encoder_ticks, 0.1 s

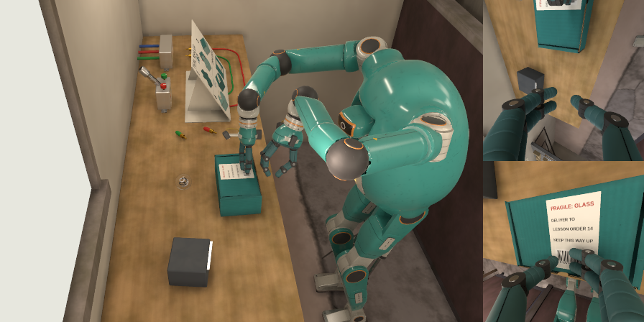R joints 77 39 -61 92 -98 75 -26, 486 -5 104, 4 35 -94, 3 -94 -35, 16, tips 0 -16 146, 12 17 147, -12 16 147. L joints 104 55 -79 124 -100 100 -86, 428 152 229, 36 28 -89, -92 -3 -39, 20, tips 0 19 145, 12 -18 147, -12 -18 147. Torso joints 477. Base. Camera 642 1109 1129, -9 -74 -66, -99 10 2
2922,2490,1357,3097,937,2901,1752,16,0,-16,146,12,17,147,-12,16,147,3236,2678,1152,3456,907,3181,1073,20,0,19,145,12,-18,147,-12,-18,147,477,0,0,2048

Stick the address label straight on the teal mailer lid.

2932,2457,1347,3086,925,2899,1776,18,0,-16,145,12,16,147,-12,20,148,3236,2678,1152,3455,907,3181,1073,20,0,20,145,12,-18,147,-12,-18,147,476,0,0,2048
